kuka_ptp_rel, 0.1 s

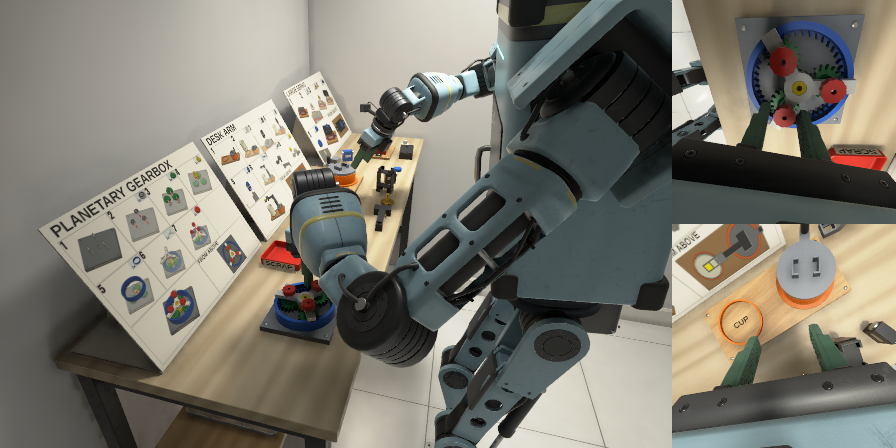R joints 33 71 -46 122 -143 72 71, 407 -395 123, 46 -16 -87, -34 -94 -1, 60. L joints 45 28 -57 105 -132 102 135, 376 133 60, -2 0 -100, 97 -24 -2, 34. Torso joints 518. Base. Camera 160 769 576, 23 -84 -49, -96 -27 0

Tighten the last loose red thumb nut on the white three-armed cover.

L: PTP_REL {A1 -0.77, A2 -0.50, A3 0.94, A4 0.11, A5 -1.02, A6 0.68, A7 4.96}
